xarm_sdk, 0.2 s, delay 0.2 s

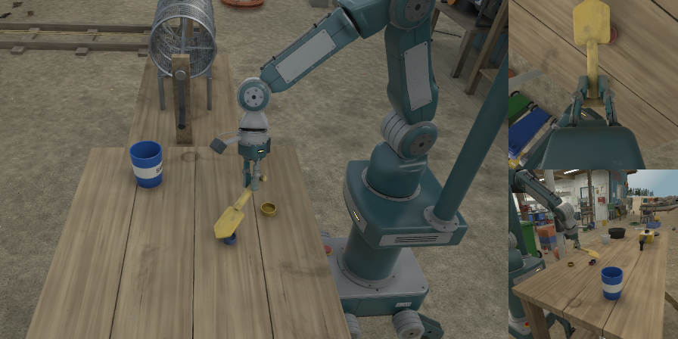R 452 159 115, 2 38 -92, 56 -77 -31, 15. Base. Camera 554 857 729, -12 -77 -63, -99 10 6
arm.set_servo_cartesian([451.7, 158.5, 115.3, -161.6, -12.9, 31.6])
arm.set_gripper_position(182)
base.move(0.0, 0.0, 0.0)

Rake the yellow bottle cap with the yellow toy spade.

arm.set_servo_cartesian([442.9, 161.6, 119.0, -168.7, -13.2, 51.0])
arm.set_gripper_position(0)
base.move(0.0, 0.1, 0.0)
